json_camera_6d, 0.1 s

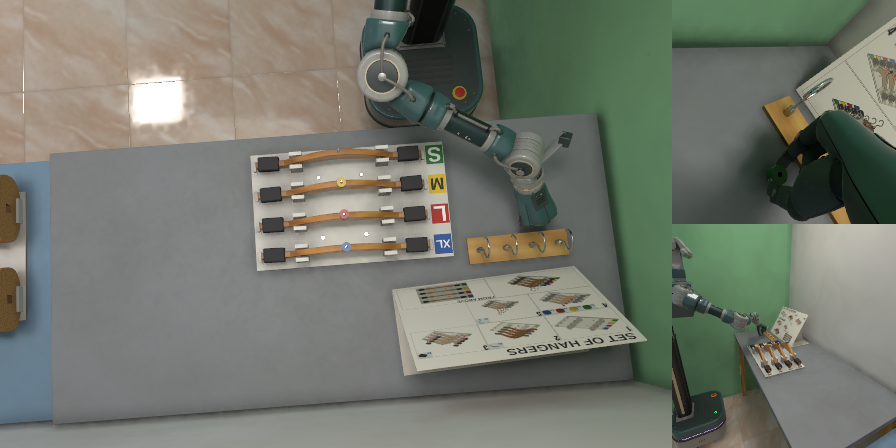R 440 -30 1326, 0 14 99, 56 82 -11, 5, tips 15 32 124, 16 61 125, 6 45 66, -10 41 57, -21 41 52. Base. Camera 2119, -1 -13 -99
{"arm": {"position": [0.440, -0.030, 1.326], "rotation": [0.827, -0.556, 0.080, 0.562, 0.820, -0.111], "gripper": 0.005, "thumb": [0.015, 0.032, 0.124], "index": [0.016, 0.061, 0.125], "middle": [0.006, 0.045, 0.066], "ring": [-0.010, 0.041, 0.057], "little": [-0.021, 0.041, 0.052]}, "base": [0.000, 0.000, 0.000]}

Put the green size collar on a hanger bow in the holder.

{"arm": {"position": [0.431, -0.038, 1.292], "rotation": [0.834, -0.546, 0.077, 0.551, 0.827, -0.112], "gripper": 0.000, "thumb": [0.016, 0.043, 0.121], "index": [0.017, 0.051, 0.122], "middle": [0.006, 0.045, 0.063], "ring": [-0.011, 0.042, 0.056], "little": [-0.021, 0.041, 0.051]}, "base": [0.000, 0.000, 0.000]}
